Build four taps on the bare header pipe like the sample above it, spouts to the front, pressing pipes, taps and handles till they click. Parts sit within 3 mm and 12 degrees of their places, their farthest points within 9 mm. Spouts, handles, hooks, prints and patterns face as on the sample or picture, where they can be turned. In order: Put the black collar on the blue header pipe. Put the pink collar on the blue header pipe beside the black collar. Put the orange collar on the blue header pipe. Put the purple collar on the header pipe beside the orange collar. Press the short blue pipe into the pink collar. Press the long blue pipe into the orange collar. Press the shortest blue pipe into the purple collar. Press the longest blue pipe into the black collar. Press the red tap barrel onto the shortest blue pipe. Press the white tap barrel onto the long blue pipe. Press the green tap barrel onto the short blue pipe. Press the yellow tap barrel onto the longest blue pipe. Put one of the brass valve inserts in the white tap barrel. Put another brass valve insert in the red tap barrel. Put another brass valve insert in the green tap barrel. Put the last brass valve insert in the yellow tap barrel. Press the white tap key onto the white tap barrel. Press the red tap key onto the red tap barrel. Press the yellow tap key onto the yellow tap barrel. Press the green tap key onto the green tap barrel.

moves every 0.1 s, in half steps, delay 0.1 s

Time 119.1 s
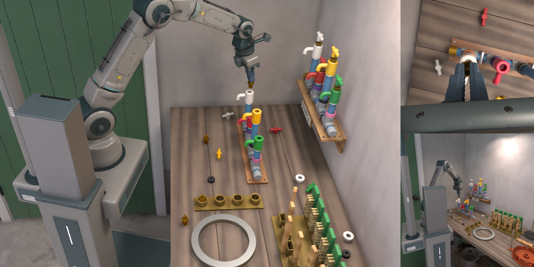C540 R547724592524597510537500407006e465632544

R500510500
R498520502
R498524502
R500522500
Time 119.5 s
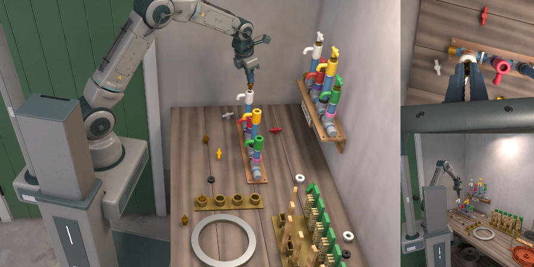C540 R547726592524597510537500407006e465632545

R500522498
R500522500
R500524500
R500532500
